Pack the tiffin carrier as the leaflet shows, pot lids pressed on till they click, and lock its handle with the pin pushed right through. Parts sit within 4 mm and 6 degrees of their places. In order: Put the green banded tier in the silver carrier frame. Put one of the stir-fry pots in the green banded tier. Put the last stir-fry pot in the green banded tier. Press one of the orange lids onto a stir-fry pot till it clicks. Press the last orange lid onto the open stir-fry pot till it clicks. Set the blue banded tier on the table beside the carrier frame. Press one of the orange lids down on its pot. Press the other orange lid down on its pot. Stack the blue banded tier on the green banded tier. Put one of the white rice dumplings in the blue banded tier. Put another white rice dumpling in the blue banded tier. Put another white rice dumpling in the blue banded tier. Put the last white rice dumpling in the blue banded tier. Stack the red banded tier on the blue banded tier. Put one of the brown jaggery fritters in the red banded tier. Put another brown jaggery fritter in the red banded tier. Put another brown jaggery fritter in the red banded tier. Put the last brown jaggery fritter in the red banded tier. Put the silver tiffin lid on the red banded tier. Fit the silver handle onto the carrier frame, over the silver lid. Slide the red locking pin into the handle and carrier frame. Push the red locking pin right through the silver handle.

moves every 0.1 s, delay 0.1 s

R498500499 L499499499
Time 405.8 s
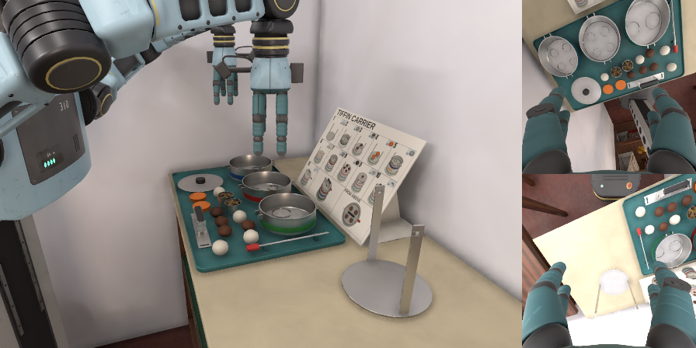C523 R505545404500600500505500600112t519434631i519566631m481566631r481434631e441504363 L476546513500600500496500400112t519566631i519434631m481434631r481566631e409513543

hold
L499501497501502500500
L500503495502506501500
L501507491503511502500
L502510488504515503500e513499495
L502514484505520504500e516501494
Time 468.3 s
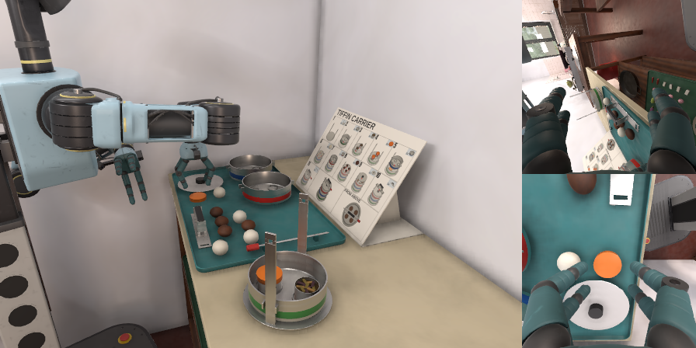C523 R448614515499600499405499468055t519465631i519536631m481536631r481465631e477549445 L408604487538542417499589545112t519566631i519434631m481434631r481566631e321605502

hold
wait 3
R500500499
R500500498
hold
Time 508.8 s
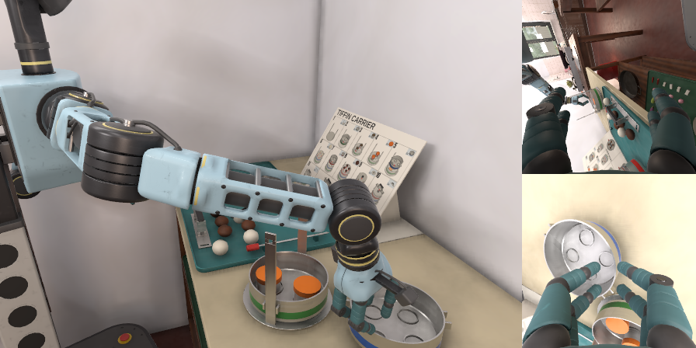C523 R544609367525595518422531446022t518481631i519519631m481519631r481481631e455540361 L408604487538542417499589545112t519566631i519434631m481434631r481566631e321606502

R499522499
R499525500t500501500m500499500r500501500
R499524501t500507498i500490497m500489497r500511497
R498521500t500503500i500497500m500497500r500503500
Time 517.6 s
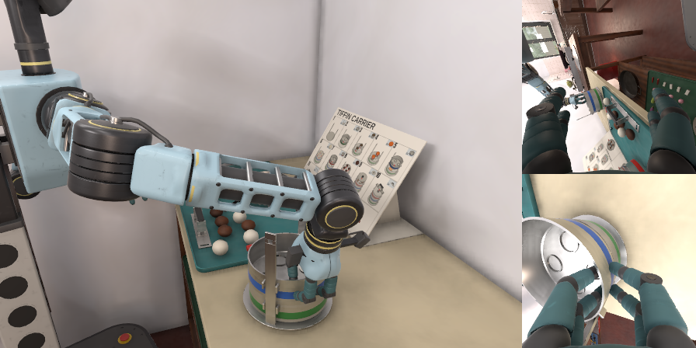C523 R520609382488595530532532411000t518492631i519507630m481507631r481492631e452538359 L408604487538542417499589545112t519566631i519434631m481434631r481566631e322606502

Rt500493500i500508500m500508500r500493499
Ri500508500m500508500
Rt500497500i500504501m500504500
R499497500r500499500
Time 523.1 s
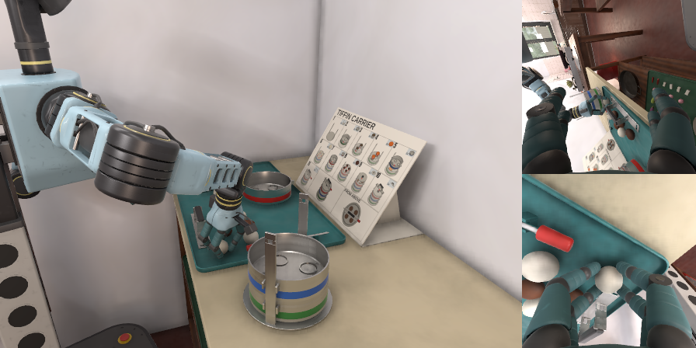C523 R475624438481597517433500426020t518481631i519517631m481518630r481482631e459542364 L408604487538542417499589545112t519566631i519434631m481434631r481566631e321606502

R505474483501505500500
R507466478501508501500
R510458472500512501500
R513451469501515501500e464484481
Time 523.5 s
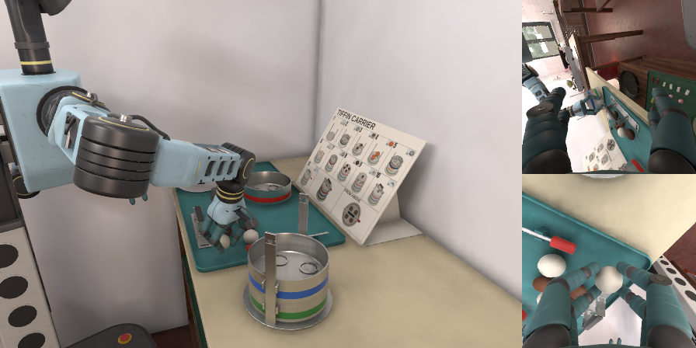C523 R477616433482596519429501430020t518481631i519517631m481518630r481482630e454538360 L408604487538542417499589545112t519566631i519434631m481434631r481566631e321606502

R518448465501517501500
R522449464501517501500
R531454465501518501500
R539460467501518501500
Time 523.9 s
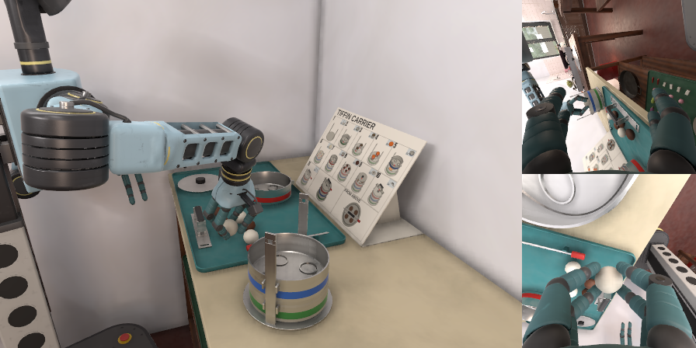C523 R484599422485596523417501444020t518481631i519517631m481518630r481482630e442533354 L408604487538542417499589545112t519566631i519434631m481434631r481566631e321606502

R548473472501518501500
R553486477501516501500
R550500483500513501500
R543509488500509500500
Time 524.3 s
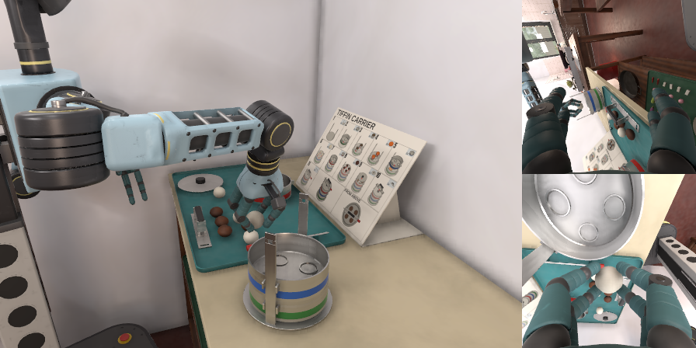C523 R499591413489595528408500461020t518481631i519517631m481518630r481482630e442532354 L408604486538542418499589545112t519566631i519434631m481434631r481566631e321606502

R530516492
R518517496
R508513498
Rm500499500
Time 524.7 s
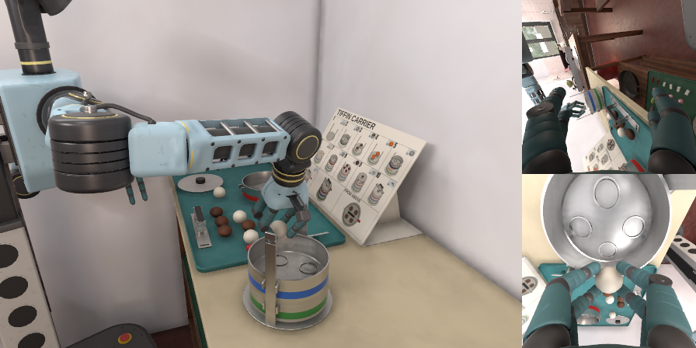C523 R509596410490595528406500466020t518481631i519517631m481518630r481482630e448535357 L408604487538542418499589545112t519566631i519434631m481434631r481566631e321606502

hold
R499500500
Rm500498500
hold
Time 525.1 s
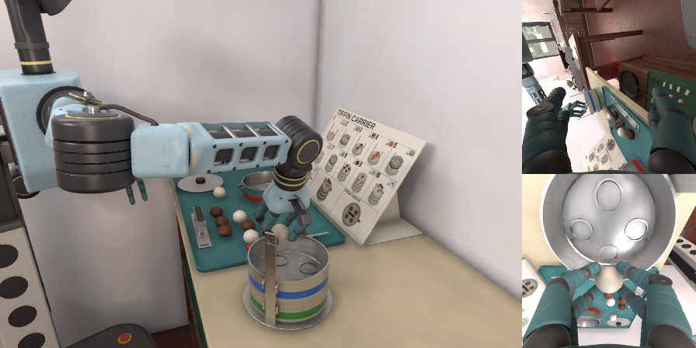C523 R510597410490595528406500466020t518481631i519517631m481519631r481482630e449535357 L408604487538542417499589545112t519566631i519434631m481434631r481566631e321606502

R499504500t500501499
R499511500499501500500
R499519500
R498524500
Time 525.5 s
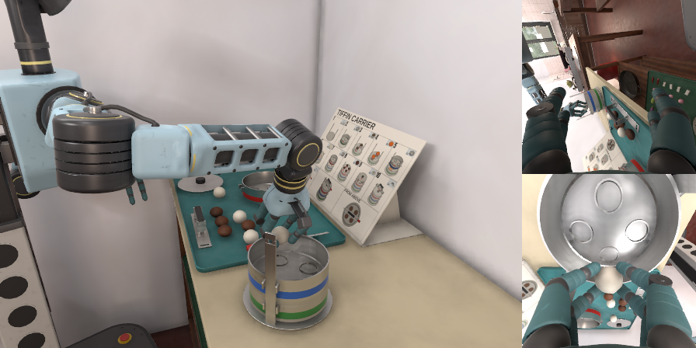C523 R510599410490596528406500467020t518482630i519517631m481518631r481482630e449535357 L408604487538542417499589545112t519566631i519434631m481434631r481566631e321606502

R498525500
R498523500
R499518500
R499513500
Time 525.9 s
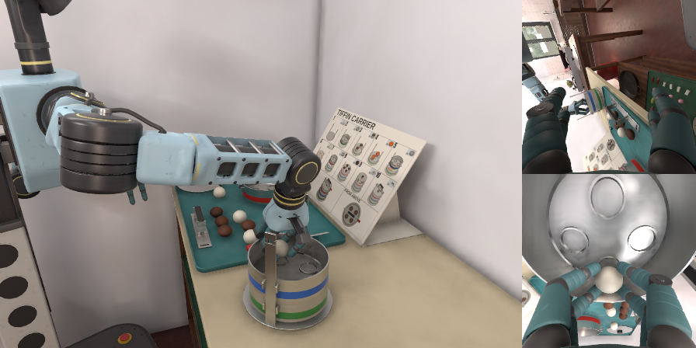C523 R510607410490596527406500467020t518482630i519517631m481518631r481482630e450535358 L408604487538542418499589545112t519566631i519434631m481434631r481566631e321606502

R499508500i500499500m500499500r500501500
Rt500499500i500501500m500499500r500499500
Rt500498500i500502500m500502500r500498500
Rt500496500i500503500m500503500r500497500
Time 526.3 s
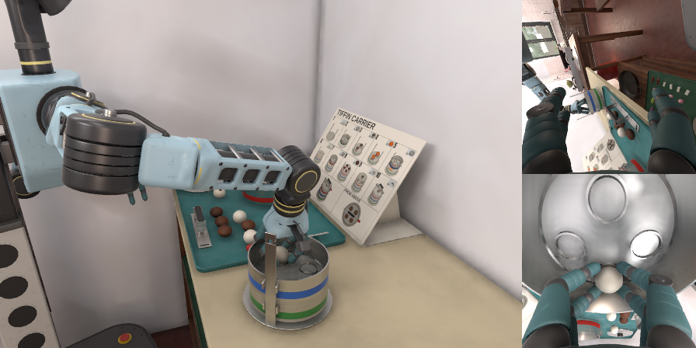C523 R510610410490596527406500467021t518481630i519518631m481519631r481481631e451536358 L408604487538542417499589545112t519566631i519434631m481434631r481566631e321606502

Rt500497500i500503500
Rt500499500r500498500
Rt500499500i500503500m500503500r500498500
Rt500499501i500503500r500498500
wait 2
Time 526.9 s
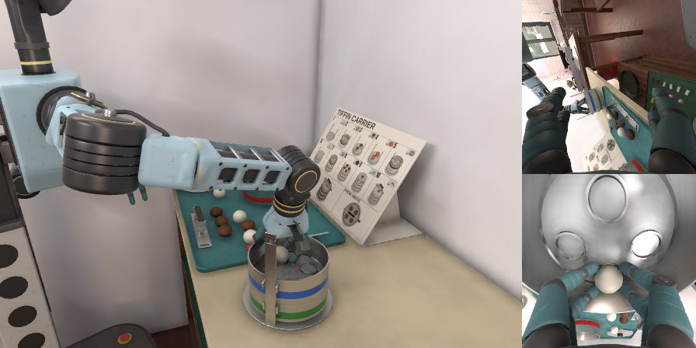C523 R510610410490596527406500467029t518477631i519522631m481523631r481478631e451536358 L408604487538542417499589545112t519566631i519434631m481434631r481566631e321606502

R499490500
R499479500r500499500
R499464500e493499496
R499454501t500499500i500501500e493500496
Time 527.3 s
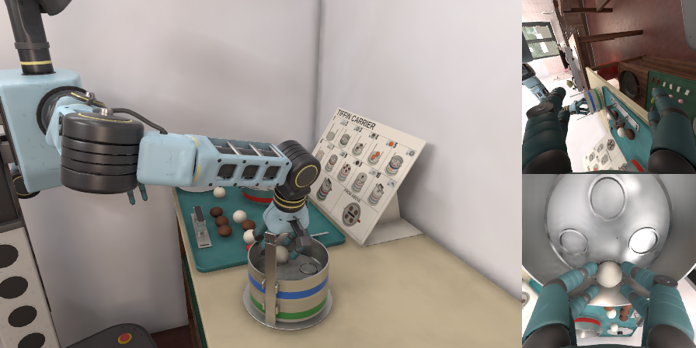C523 R510607410491596527406500467030t518477631i519523631m481524631r481477631e451535358 L408604487538542417499589545112t519566631i519434631m481434631r481566631e321606502

R498443502
R497435504499500500500
R495431510495500499500
R491435520491500497500
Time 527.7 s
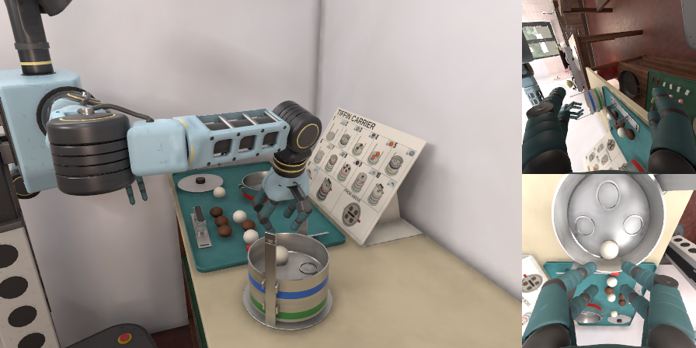C523 R509588411491596527405501467032t518476631i519524631m481524631r481476631e449535357 L408604487538542417499589545112t519566631i519434631m481434631r481566631e322606502

R485456536487500496500
R479482549484500495500
R477511555483501495500
R478533554483501495500
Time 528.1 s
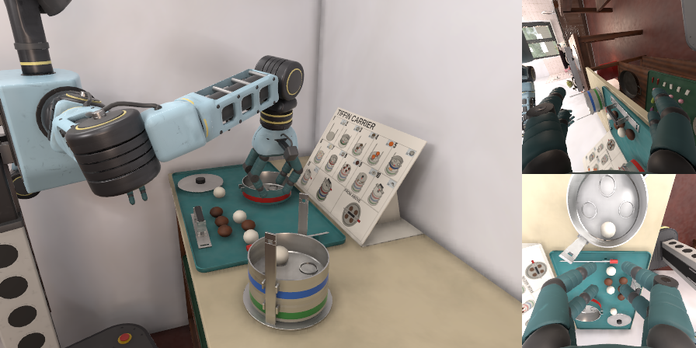C523 R505575422496599512405500467032t518476631i519524631m481524631r481476631e454536360 L408604487538542418499589545112t519566631i519434631m481434631r481566631e321606502

R479547549484500495500
R481555545484500494500
R482557541484500494500e533526539
R483557539485500494500
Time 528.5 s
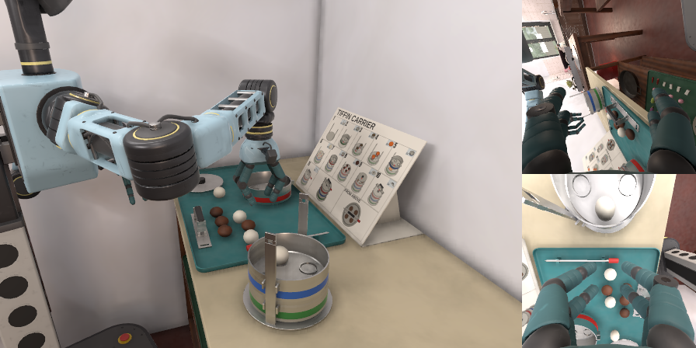C523 R499591437502600493405499468032t518476631i519524631m481524631r481476631e466543370 L408604487538542418499589545112t519566631i519434631m481434631r481566631e322606502

R484552535487500495500
R486545530489500495500
R489536523
R491527516496500498500
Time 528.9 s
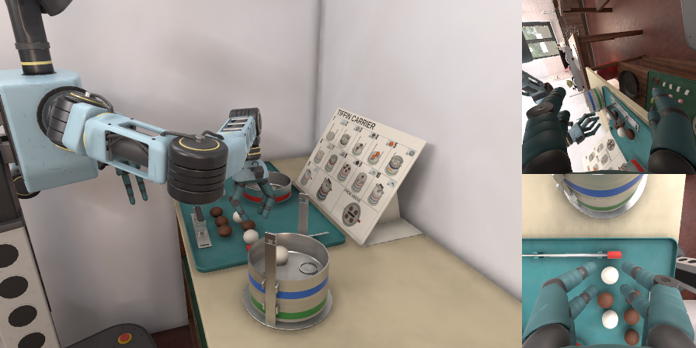C523 R494608448507597478405499469032t518476631i519524631m481524631r481476631e475552384 L408604487538542418499589545112t519566631i519434631m481434631r481566631e321606502

R494516510
hold
hold
hold
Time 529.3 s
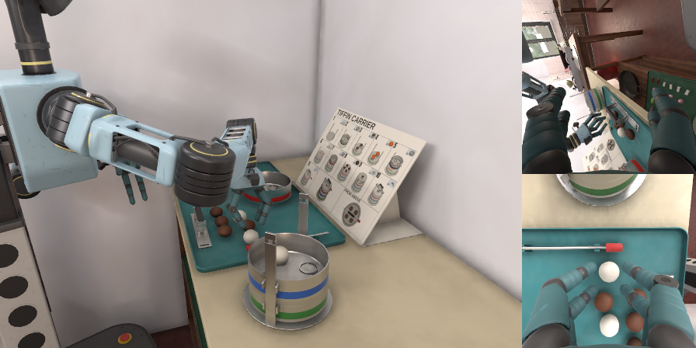C523 R493613451508597475405500469032t518476631i519524631m481524631r481476631e477556389 L408604487538542417499589545112t519566631i519434631m481434631r481566631e321606502

hold
R499509499
R499519499
R499525499
R499525499
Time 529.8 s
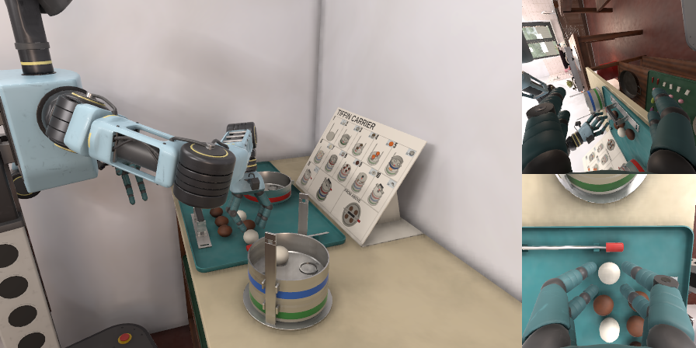C523 R493617451508597476405500469032t518476631i519524631m481524631r481476631e476556389 L408604487538542417499589545112t519566631i519434631m481434631r481566631e321606502

R499520500
R498515500
R499509500
hold
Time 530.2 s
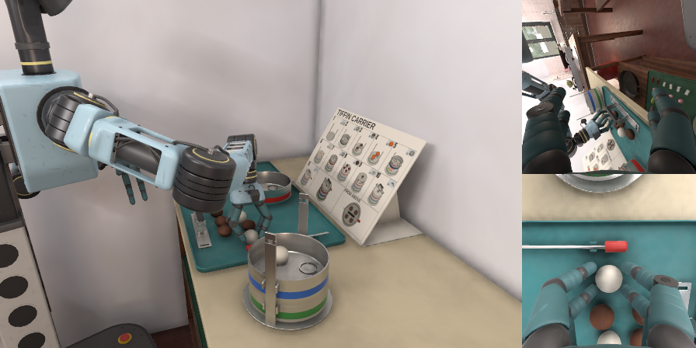C523 R493623451508597476405500469032t518476631i519524631m481524631r481476631e476559390 L408604487538542417499589545112t519566631i519434631m481434631r481566631e321606502

hold
Rt500506500i500494500m500494500r500505500
Rt500512500i500488500m500488500r500511500
Rt500512500i500488500m500488500
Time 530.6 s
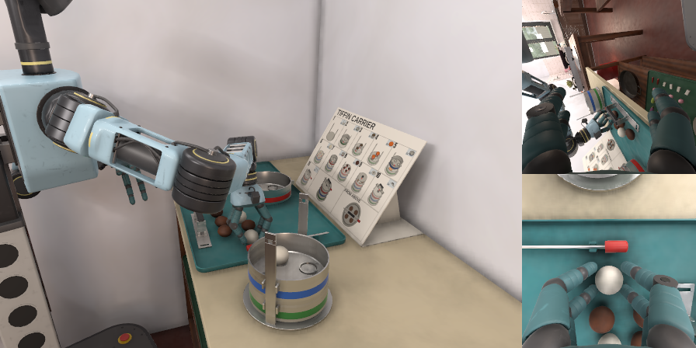C523 R493624451508597476405500469028t518479631i519522631m481521631r481478631e476559390 L408604487538542417499589545112t519566631i519434631m481434631r481566631e321606502

Rt500501499i500498499m500498499r500501500
Rt500500498i500498498m500497498r500501499
hold
hold
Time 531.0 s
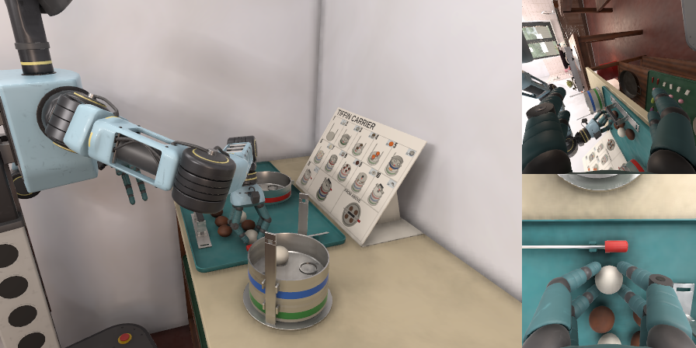C523 R493624451508597476405500469020t518482631i519518631m481518631r481481631e476559390 L408604487538542417499589545112t519566631i519434631m481434631r481566631e321606502

Ri500499500m500498499
hold
Rt500501500
hold
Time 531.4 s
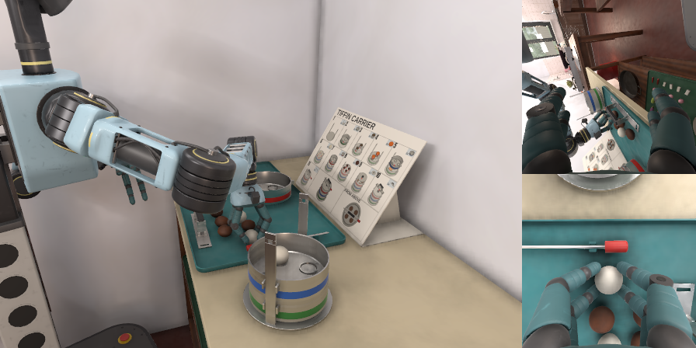C523 R493624451508597476405500469020t518482630i519518631m481518631r481481631e476559390 L408604487538542417499589545112t519566631i519434631m481434631r481566631e321606502

R498494498
R498486494
R498477486r500502499
R498469476
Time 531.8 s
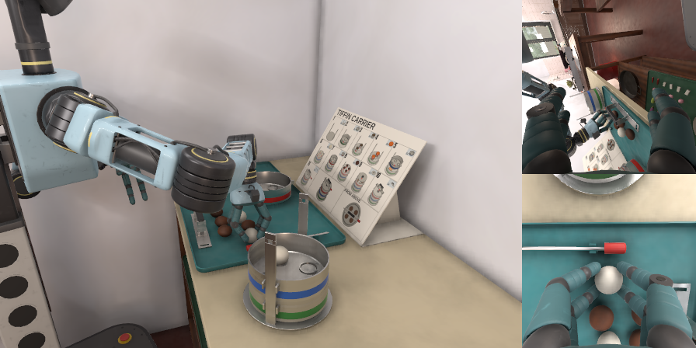C523 R493622450508597476405500469020t518482631i519518631m481518631r481481631e476558389 L408604487538542417499589545112t519566631i519434631m481434631r481566631e321606502

R498464464
R497460453499499500500
R497459445
R498458441498499500500
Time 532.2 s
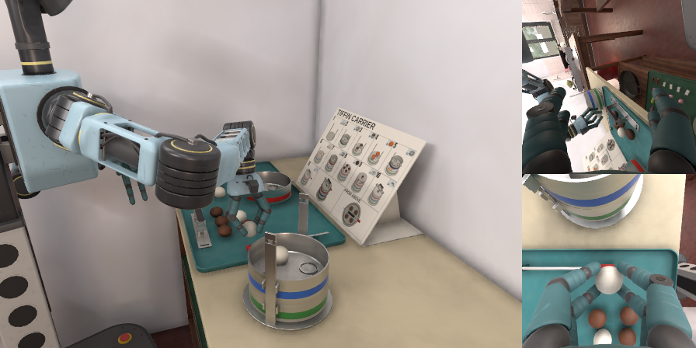C523 R493610438509597476405501468020t518482631i519518631m481518631r481481630e472551379 L408604487538542417499589545112t519566631i519434631m481434631r481566631e321606502

R502458439i500499499
R506460438498500500500
R514465438498500500500
R522470438
